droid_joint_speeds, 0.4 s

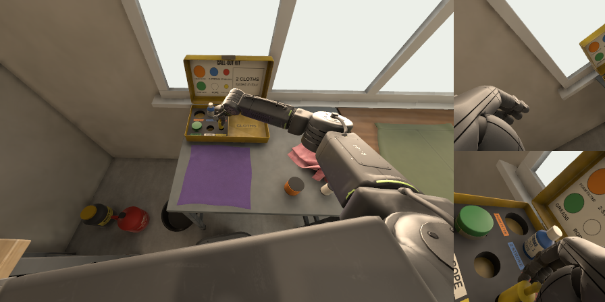R joints 67 24 -81 74 48 -53 38, 639 -57 72, 1 0 -100, 94 35 0, 16, tips 12 23 104, 20 53 105, 5 52 105, -9 35 47, -18 35 43. L joints 4 136 20 89 130 -73 14, 446 354 565, 0 0 -100, -100 0 0, 81, tips 13 10 103, 18 -89 104, 3 -90 105, -11 -90 102, -24 -88 86. Torso joints 737. Base. Head -9 56. Camera 124 -9 594, 55 -8 -83, -15 -99 0

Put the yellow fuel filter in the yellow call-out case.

[-0.03, 0.01, 0.00, -0.01, -0.03, 0.06, 0.00, 0.98, 0.000, 0.000, 0.000, 0.000, 0.000, 0.000, 0.000, 0.000, 0.000, 0.000, 0.000, 0.000, 0.000, 0.000, 0.000, 0.00, 0.00, 0.00, 0.00, 0.00, 0.00, 0.00, 0.00, 0.000, 0.000, 0.000, 0.000, 0.000, 0.000, 0.000, 0.000, 0.000, 0.000, 0.000, 0.000, 0.000, 0.000, 0.000, 0.000, 0.000, 0.000, 0.000, 0.00, 0.00]
